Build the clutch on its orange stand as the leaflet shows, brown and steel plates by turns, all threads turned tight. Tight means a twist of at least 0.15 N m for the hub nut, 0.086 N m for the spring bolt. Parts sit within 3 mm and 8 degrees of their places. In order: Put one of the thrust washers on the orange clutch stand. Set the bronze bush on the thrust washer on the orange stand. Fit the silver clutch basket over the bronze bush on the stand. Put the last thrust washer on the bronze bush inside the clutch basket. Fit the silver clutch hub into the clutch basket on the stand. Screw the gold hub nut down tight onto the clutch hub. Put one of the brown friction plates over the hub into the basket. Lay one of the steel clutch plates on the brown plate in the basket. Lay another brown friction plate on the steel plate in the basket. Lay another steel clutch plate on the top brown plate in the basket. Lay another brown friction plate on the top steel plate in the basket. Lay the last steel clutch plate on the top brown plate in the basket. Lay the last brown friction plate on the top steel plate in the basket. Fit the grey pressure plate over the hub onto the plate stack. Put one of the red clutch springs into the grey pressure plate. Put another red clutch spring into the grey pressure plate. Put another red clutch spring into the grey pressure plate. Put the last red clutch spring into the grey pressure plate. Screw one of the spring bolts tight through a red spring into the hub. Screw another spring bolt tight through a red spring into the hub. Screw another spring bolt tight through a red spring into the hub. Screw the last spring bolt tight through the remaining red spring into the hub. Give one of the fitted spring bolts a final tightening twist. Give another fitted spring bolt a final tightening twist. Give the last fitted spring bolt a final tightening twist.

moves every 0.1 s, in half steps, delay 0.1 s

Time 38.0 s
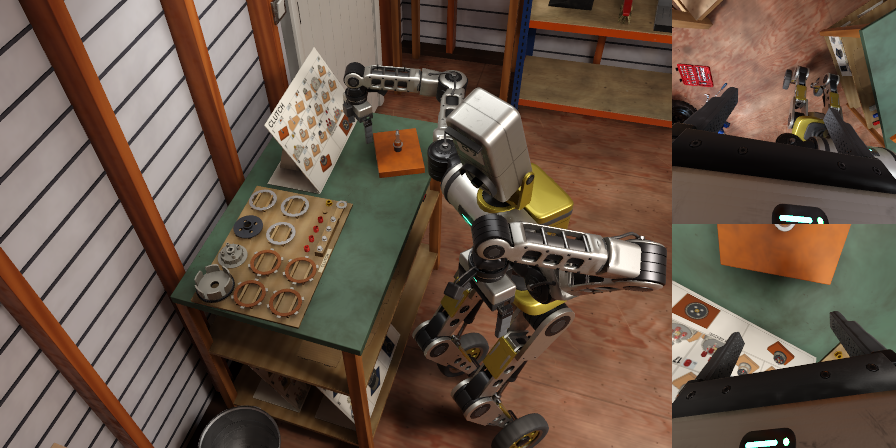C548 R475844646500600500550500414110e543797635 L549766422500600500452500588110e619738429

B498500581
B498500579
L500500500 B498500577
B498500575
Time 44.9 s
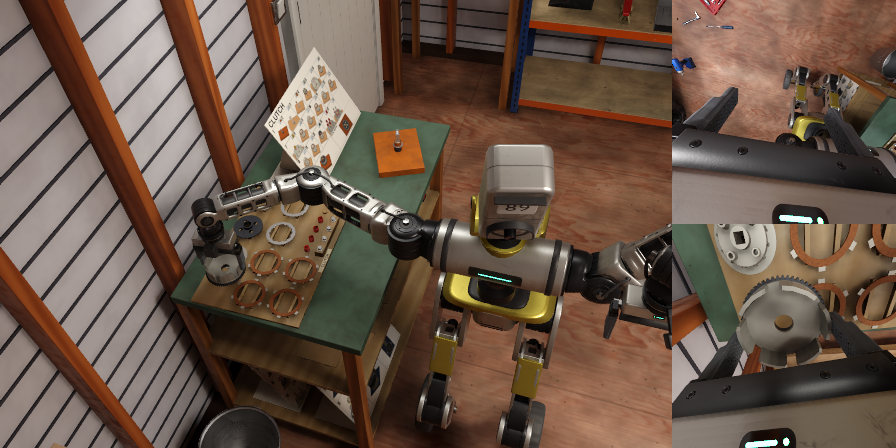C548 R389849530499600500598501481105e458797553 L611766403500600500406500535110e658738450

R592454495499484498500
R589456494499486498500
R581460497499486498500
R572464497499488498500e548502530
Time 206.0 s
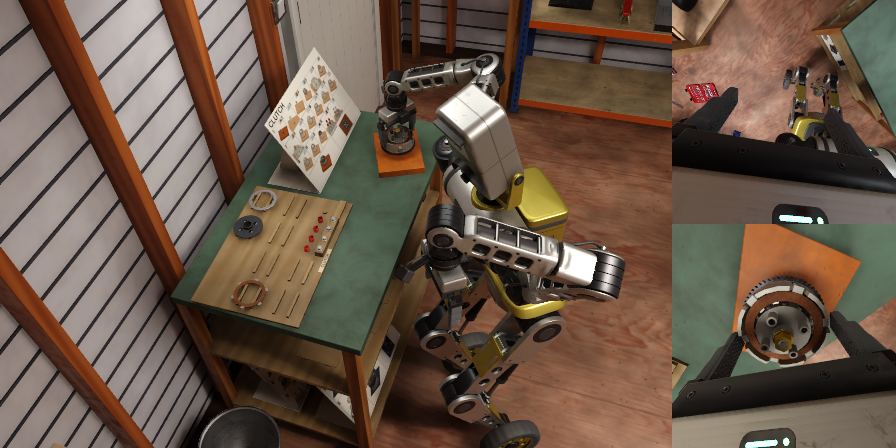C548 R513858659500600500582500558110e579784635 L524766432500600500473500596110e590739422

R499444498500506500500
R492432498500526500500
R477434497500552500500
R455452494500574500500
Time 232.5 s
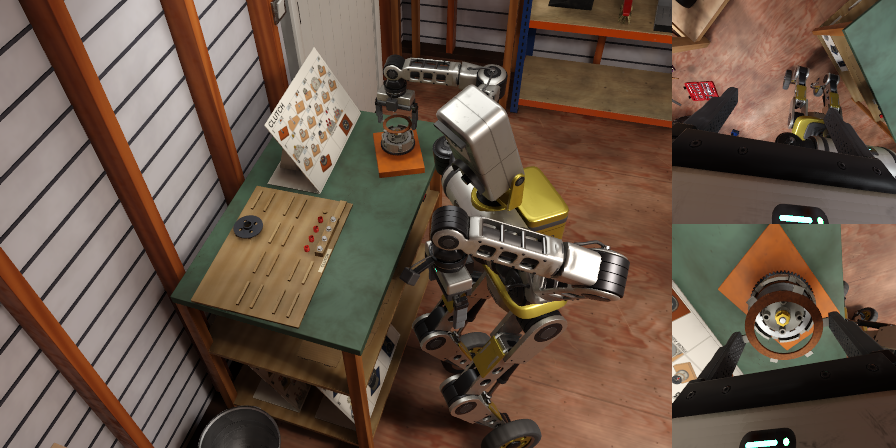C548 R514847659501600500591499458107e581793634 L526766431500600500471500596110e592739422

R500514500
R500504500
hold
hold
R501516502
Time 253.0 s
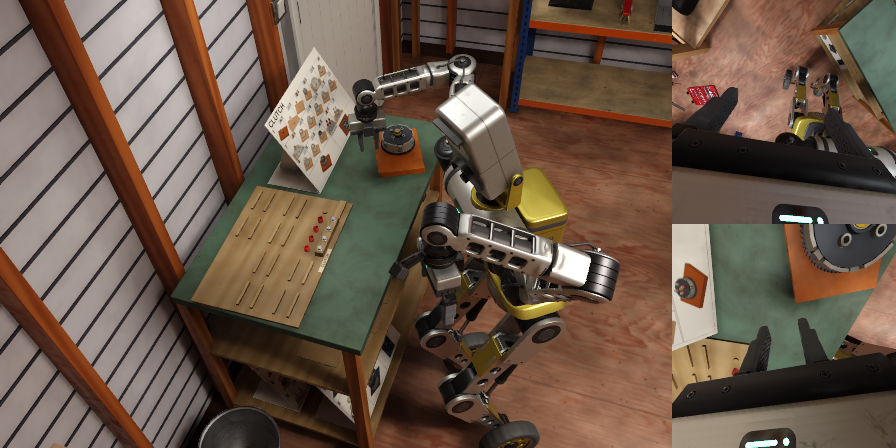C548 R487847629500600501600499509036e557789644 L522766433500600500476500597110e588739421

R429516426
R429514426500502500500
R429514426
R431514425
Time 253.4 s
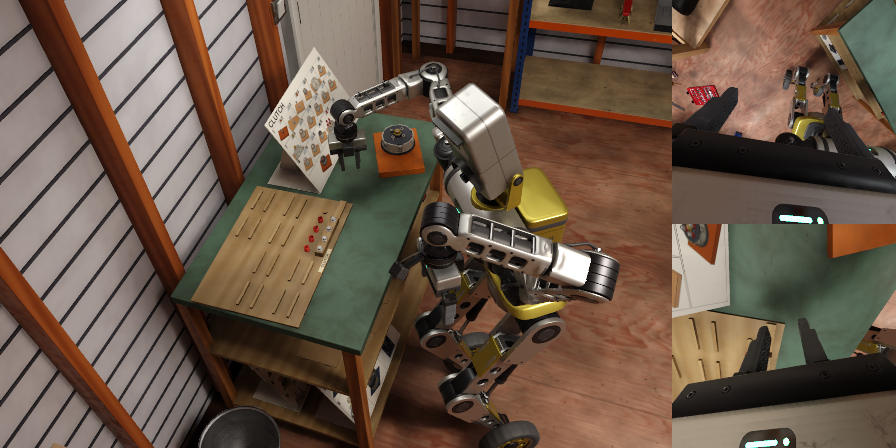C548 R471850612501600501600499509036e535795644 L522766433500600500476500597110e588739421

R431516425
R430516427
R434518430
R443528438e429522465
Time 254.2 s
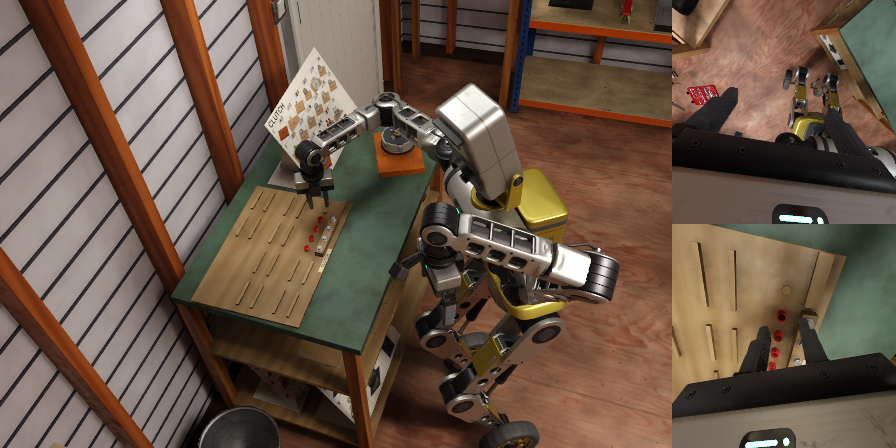C548 R449863588501600500600499507036e506808631 L522766433500600500476500597110e588739421

R498530497
R500518500
hold
hold
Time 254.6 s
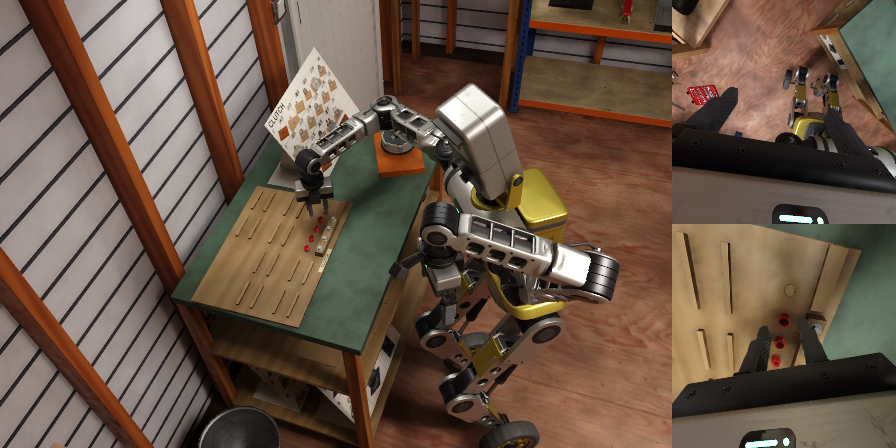C548 R448868588501600500600499508036e505809631 L522766433500600500476500597110e588739421

hold
R499518498500504500490
R501534497500508500500
R502534499
R500524500
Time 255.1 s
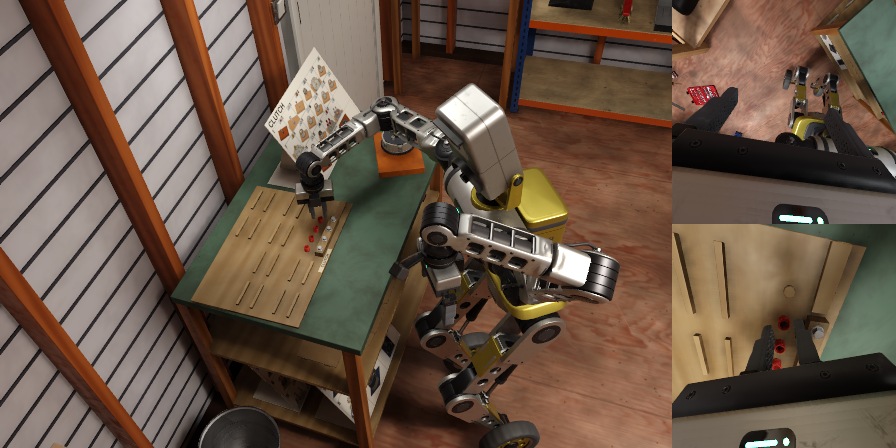C548 R449872587501600500600499504026e505811631 L522766433500600500476500597110e588739421

R500514500
hold
hold
hold
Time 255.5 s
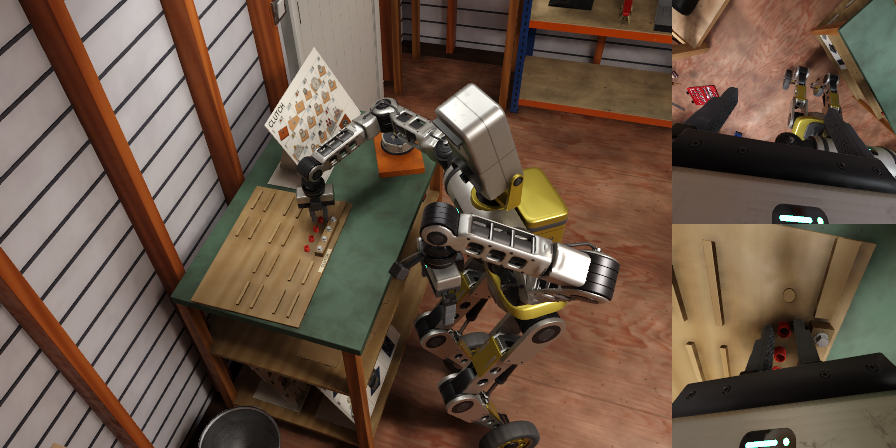C548 R449875587501600500600499504026e505811630 L522766433500600500476500597110e588739421

R500500500501500502474
hold
hold
hold
hold
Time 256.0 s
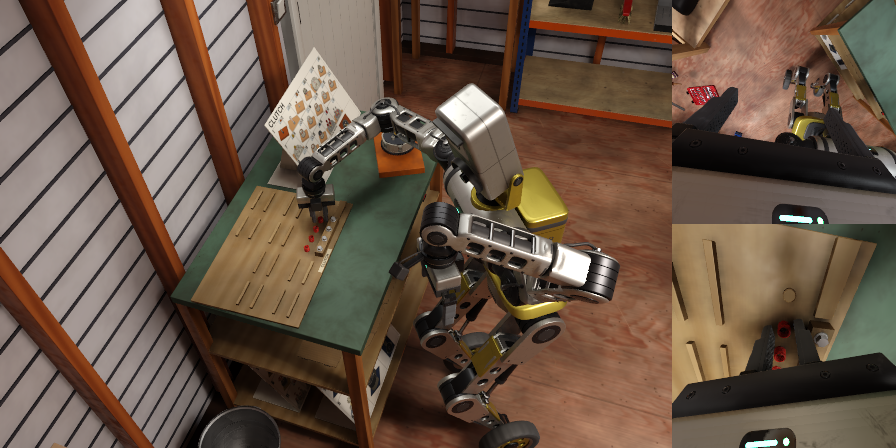C548 R449875587500600501600500504016e505811631 L522766433500600500476500597110e588739421

hold
R500490500
R500474500
R504456507500496500500
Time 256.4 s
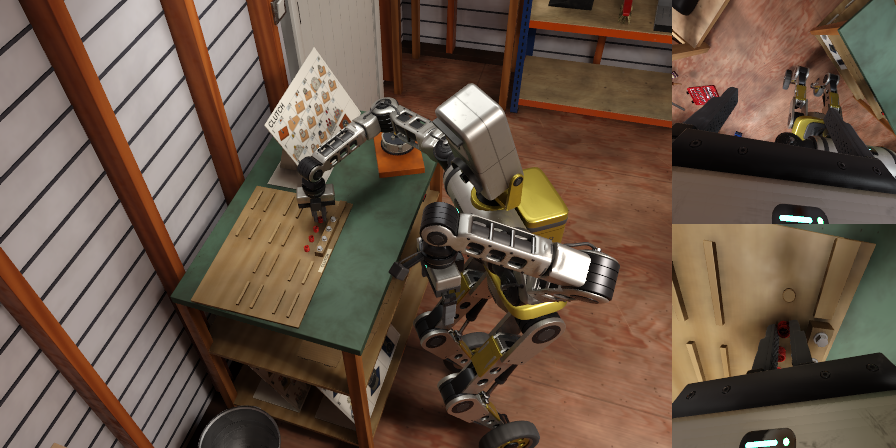C548 R449873587500600501600500504016e505811631 L522766433500600500476500597110e588739421

R515442517499490498500
R530440536499484498500
R548448558500480500500
R561460573498476501500
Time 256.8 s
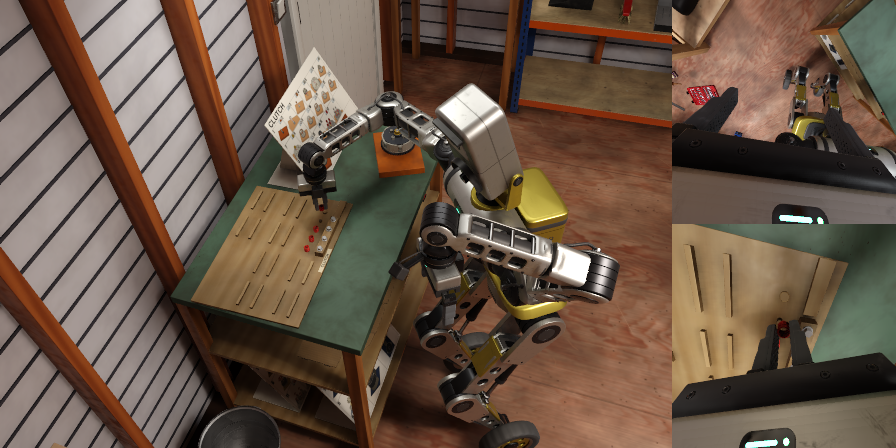C548 R453861593500600501599500513016e514805637 L522766433500600500476500597110e588739421

R564470578497476499500
R565476580499476498500
R566476582502474499500
R568476581500474500500
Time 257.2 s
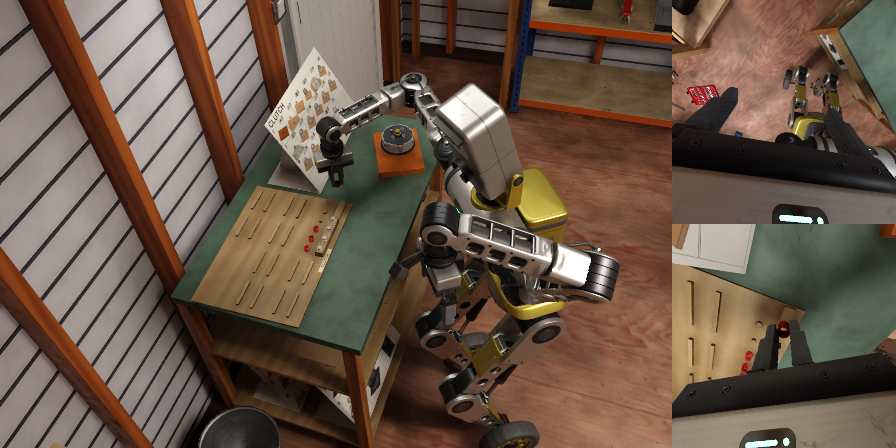C548 R467855611500600500595500531016e535796644 L522766433500600500476500597110e588739421

R567476579499476498500
R565476580500476500500e590472499
R565478580500474500500e587478494
R568478581500474500500e579482489
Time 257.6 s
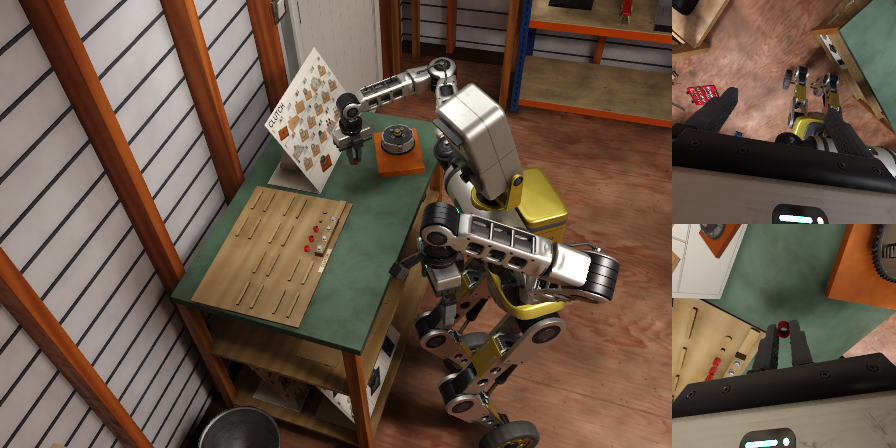C548 R482849629500600500587500549016e555789644 L522766433500600500476500597110e588739421

R568476581500476500500
R565476580500476500500
R564476578501474497500
R560480576502476499500
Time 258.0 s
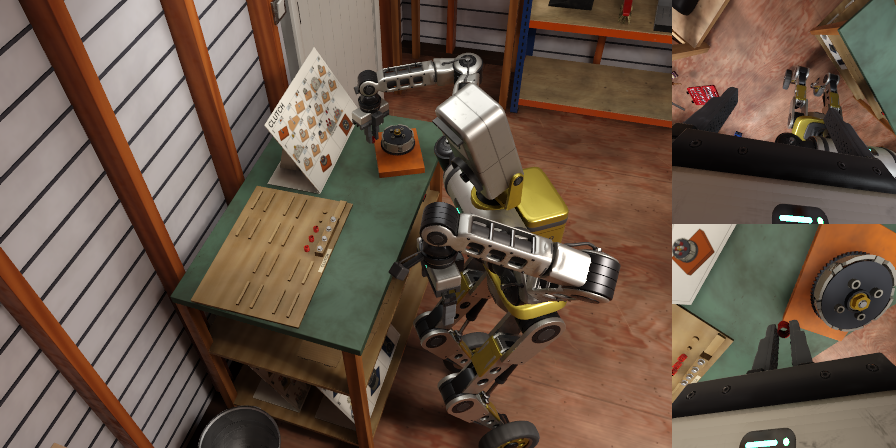C548 R497844647500600500576500564016e570785641 L522766433500600500476500597110e588739421

R555488567500480500500
R545504553500482500500
R530524536502484499500e516512495
R517534520502490499500
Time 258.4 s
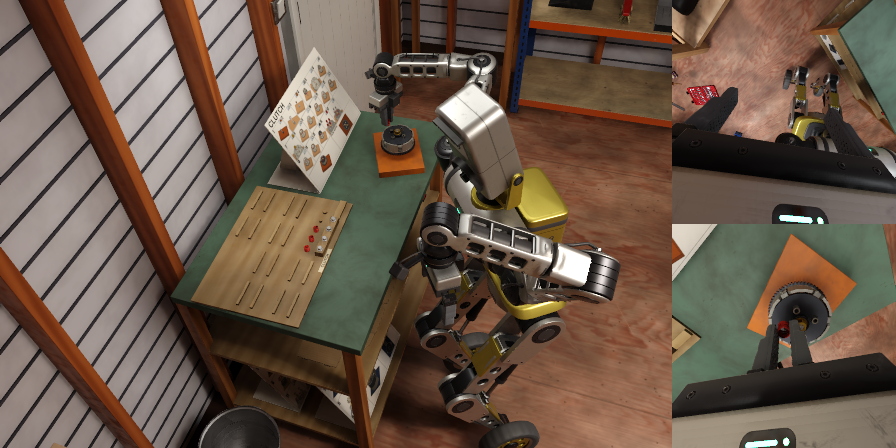C548 R507843661500600500566500575016e576786638 L522766433500600500476500597110e588739421

R505532509500496500500
R501522502
hold
hold
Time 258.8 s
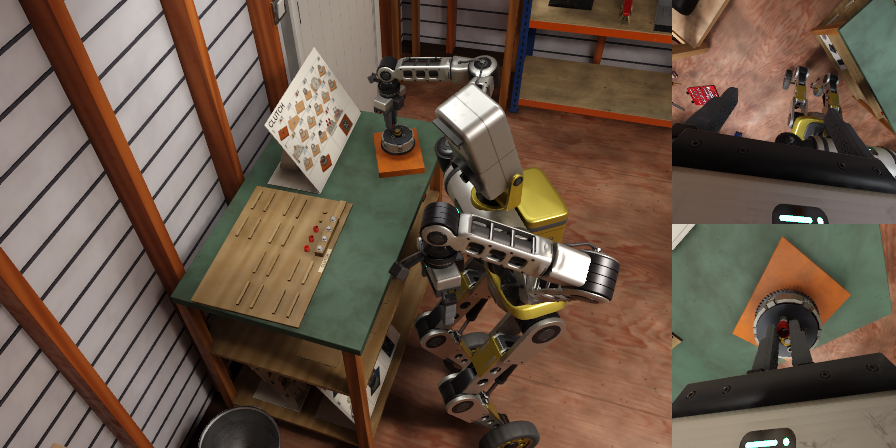C548 R509849663500600500563500577016e576787638 L522766433500600500476500597110e588739421

hold
hold
R499502498
R500506500
R500510500
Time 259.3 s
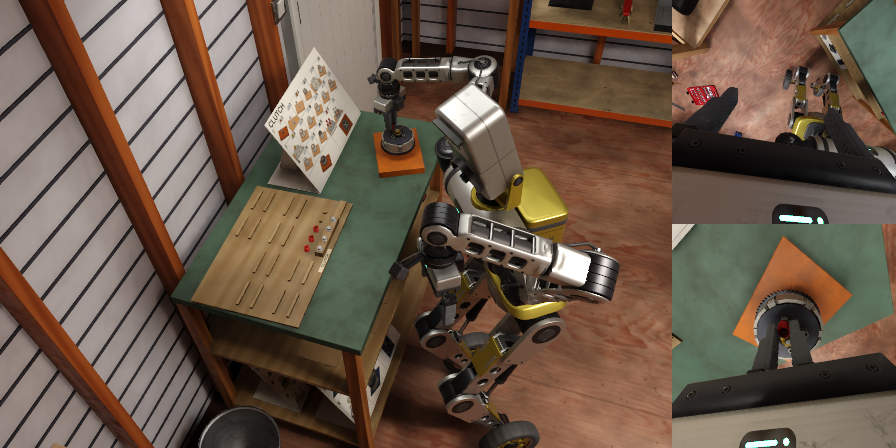C548 R509850662500600500563500577016e576787638 L522766433500600500476500597110e588739421

R500510500
R500510500
R500512500
R500512500
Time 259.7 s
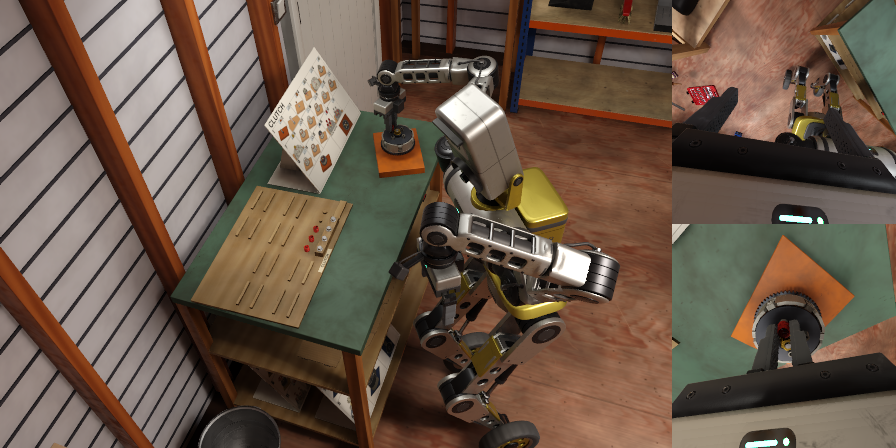C548 R509852662500600500563500577016e576788639 L522766433500600500476500597110e588739421

R500508500
hold
hold
R500498500500500500511
hold
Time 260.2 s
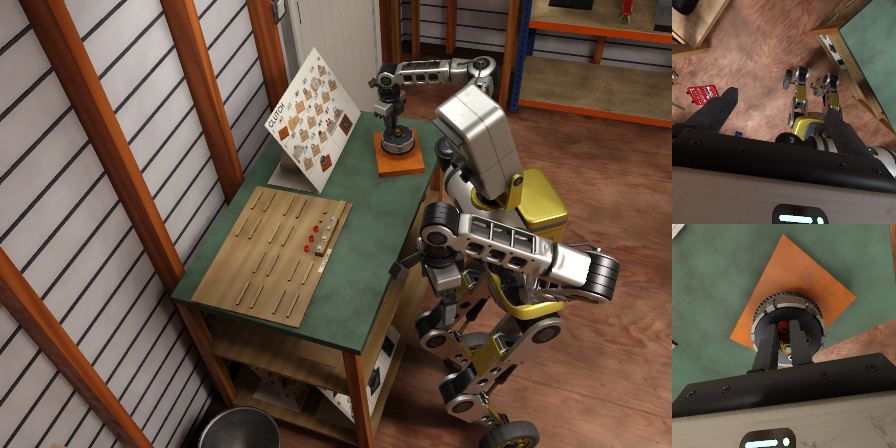C548 R509853662500600500563500577016e576788639 L522766433500600500476500597110e588739421

R500500500
hold
R500498500
R499476498
R495448496
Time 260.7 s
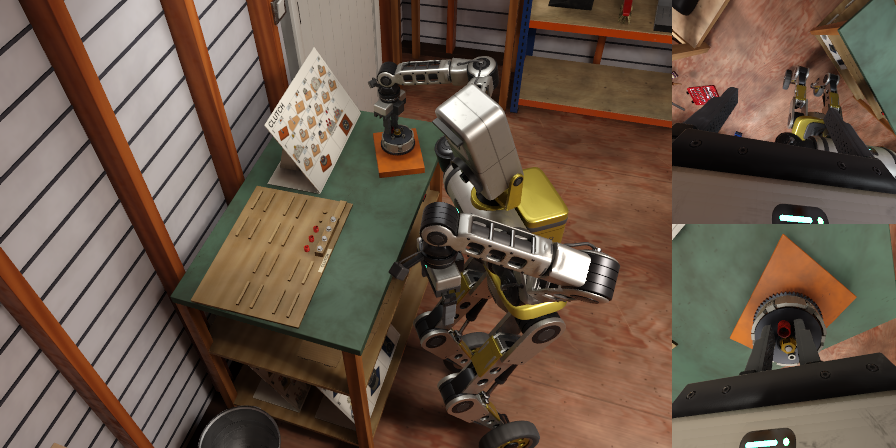C548 R509853662500600500563500577027e576787638 L522766433500600500476500597110e588739421

R477446469
R453464439
R439490422
R435508415500502500500e453510518
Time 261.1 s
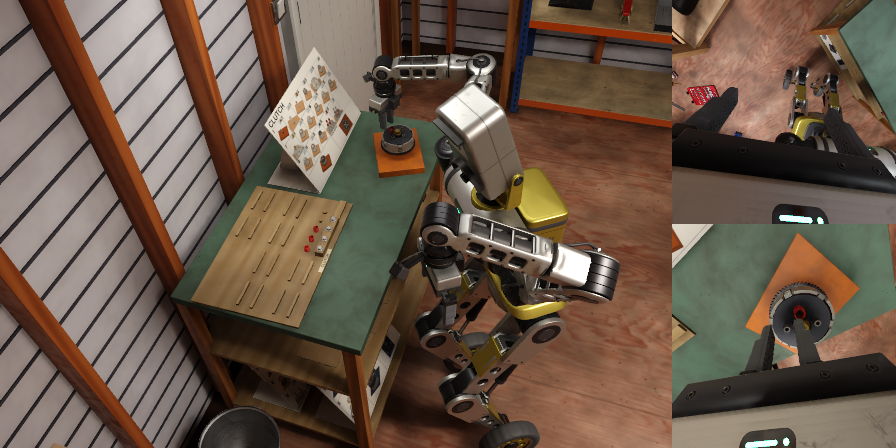C548 R502843653500600500563500577027e571785640 L522766433500600500476500597110e588739421

R434514414e442516520
R434516414
R434518414
R434516414500502500500
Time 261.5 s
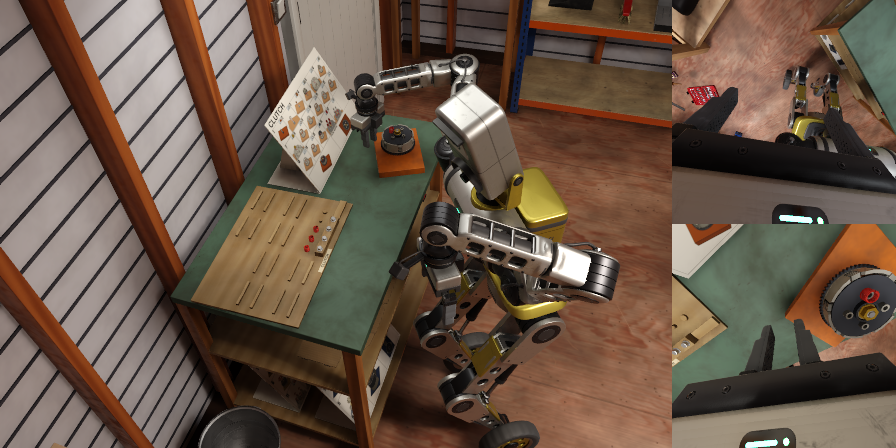C548 R487846634500600500564500577027e556789644 L522766433500600500476500597110e588739421

R434516414
R434516414
R433516416
R433516416
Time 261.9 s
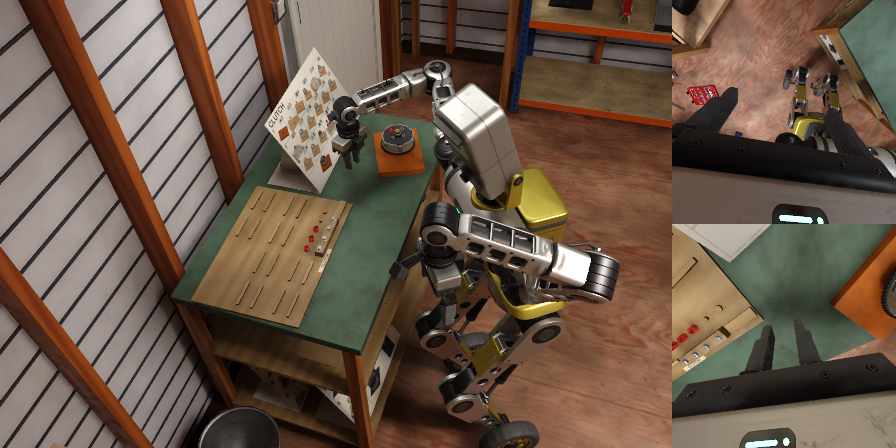C548 R473850614500600501565499576027e535795644 L522766433500600500476500597110e588739421

R434516414500502500500
R434516414
R435516415
R436516417e413528453
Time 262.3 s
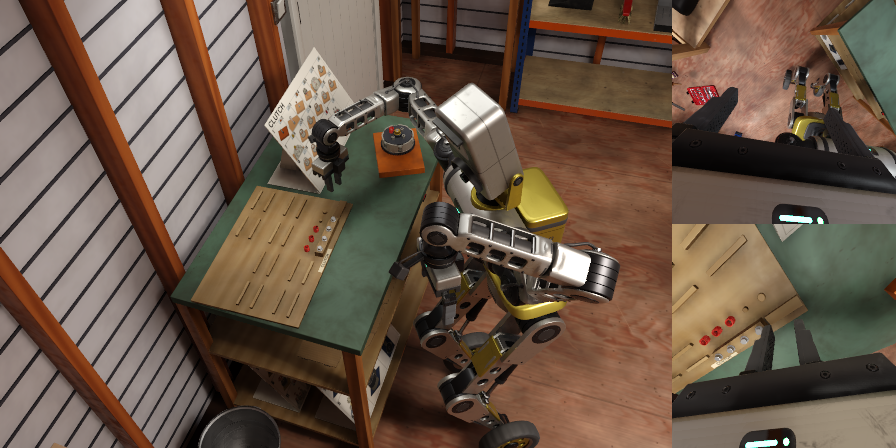C548 R458853595500600500566499575027e513805636 L522766433500600500476500597110e588739421

R443526426
R453538439
R469548458
R481550476500502500500
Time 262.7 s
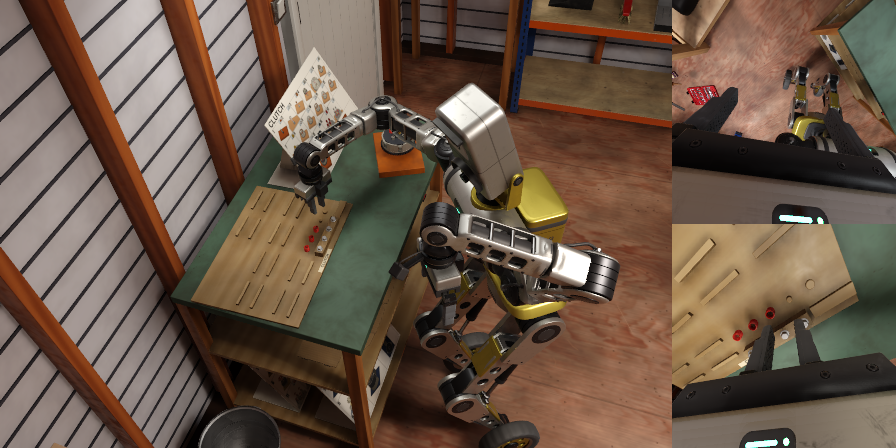C548 R447860580500600500566499576027e500810627 L522766433500600500476500597110e588739421

R491544489
R498534497
R500518500
hold
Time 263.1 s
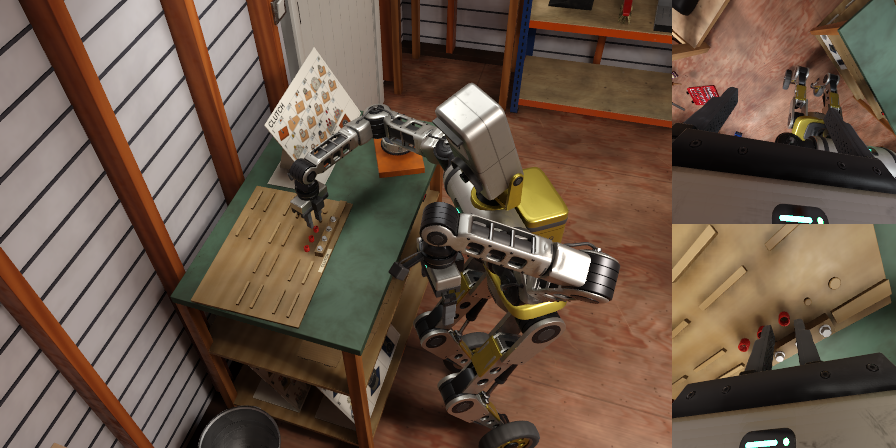C548 R445869578501600500566499575027e499813625 L522766433500600500476500597110e588739421

hold
hold
R500514500500504500500
R500530500500506500500
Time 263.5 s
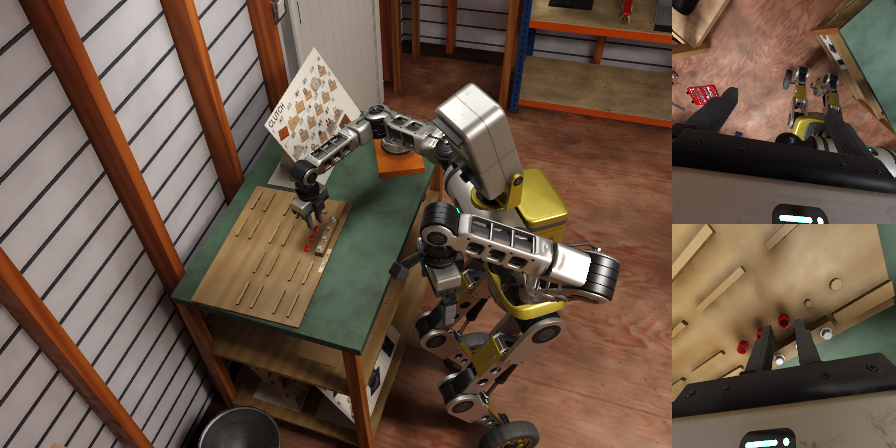C548 R445870578500600500567499574027e499813625 L522766433500600500476500597110e588739421

R500530500500504500500
R500522500
hold
hold
